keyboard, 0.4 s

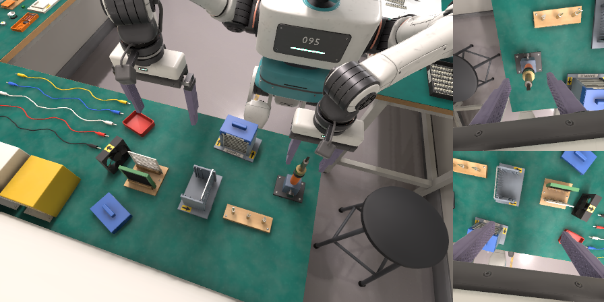R -143 461 368, 0 100 0, -96 0 27, 128. L 195 545 279, 0 100 0, -96 0 27, 70. Base. Camera 735, 0 87 50, 100 0 0

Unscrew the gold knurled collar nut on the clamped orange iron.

L> f4 x32
